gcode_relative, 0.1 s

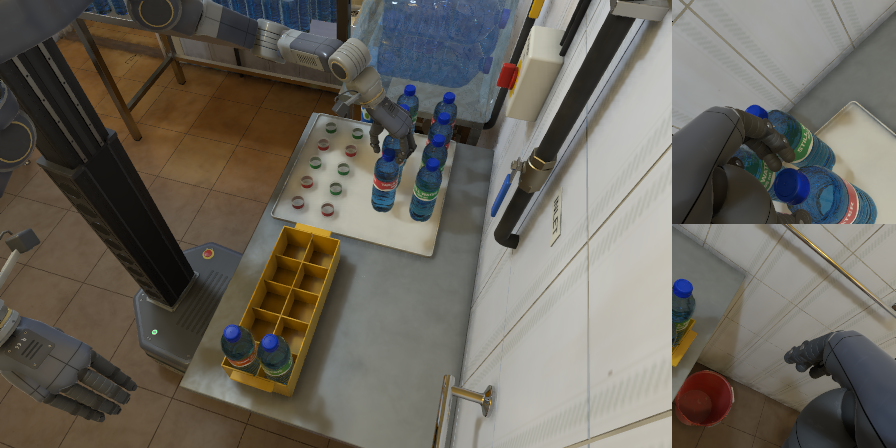R 400 -430 358, 0 0 -100, 100 0 0, 96, tips 15 -12 123, 21 106 124, 4 106 125, -13 107 122, -28 104 102. L 605 263 213, 0 0 -100, -100 4 0, 43, tips 15 -18 124, 23 -76 126, 6 -75 125, -10 -41 66, -22 -39 60. Base. Camera 790 -457 995, -23 51 -83, 92 40 -1

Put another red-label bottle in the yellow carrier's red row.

T2 G91 G1 X0.1 Y0.1 Z-1.0 A0.0 B0.0 C0.0 S19.7
T2 M100 (thumb) 0.0 -4.4 0.0
T2 M100 (index) 0.0 4.9 0.0
T2 M100 (middle) 0.0 4.4 0.0
